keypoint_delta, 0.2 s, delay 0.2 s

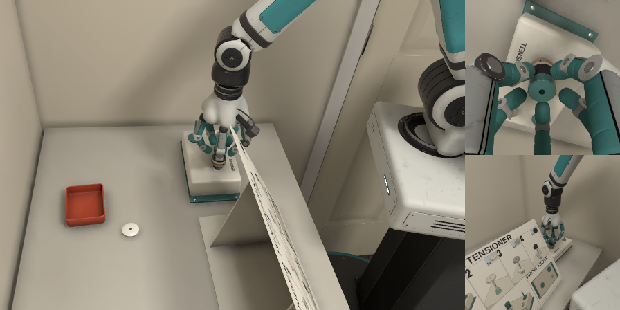R 54 655 766, 0 100 0, -94 0 34, 38, tips 0 -27 147, 26 -8 146, 16 22 147, -16 22 146, -26 -8 147. Base. Camera 1550, 8 66 75, 99 -12 0

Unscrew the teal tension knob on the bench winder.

R500500500490500504510500496t500505500i496501500m497495500r503496500l505502500
